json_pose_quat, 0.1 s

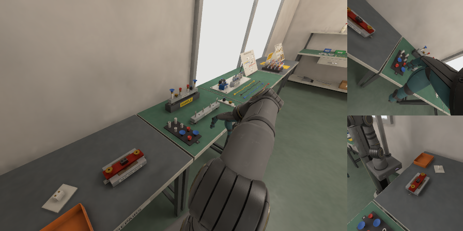R 263 -280 245, 0 0 -100, 100 0 0, 79, tips 13 -6 104, 18 85 105, 3 86 105. Base. Camera 13 110 625, 69 -44 -58, -54 -84 0
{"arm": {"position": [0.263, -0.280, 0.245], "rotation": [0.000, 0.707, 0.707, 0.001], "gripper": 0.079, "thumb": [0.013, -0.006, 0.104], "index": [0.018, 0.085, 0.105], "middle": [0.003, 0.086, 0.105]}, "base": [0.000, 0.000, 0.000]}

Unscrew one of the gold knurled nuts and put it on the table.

{"arm": {"position": [0.299, -0.237, 0.238], "rotation": [0.001, 0.704, 0.710, 0.001], "gripper": 0.057, "thumb": [0.013, 0.007, 0.104], "index": [0.018, 0.073, 0.105], "middle": [0.003, 0.074, 0.105]}}
